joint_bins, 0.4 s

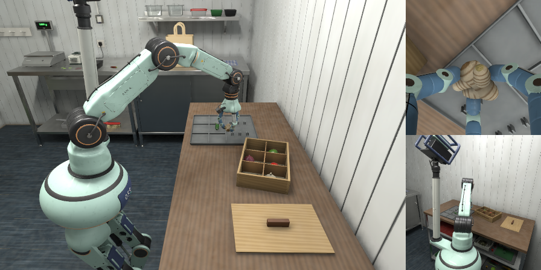R joints -30 43 71 -4 61 -75, 526 309 97, 0 -1 -100, -29 96 -1, 34, tips 0 -24 146, 23 13 146, -22 13 146. Torso joints 302. Base. Camera 410 -804 673, -1 87 -49, 100 1 -1

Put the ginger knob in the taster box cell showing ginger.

156 146 90 130 146 81 34 128 128 128 128 128 128 128 128 128 128 128 128 128
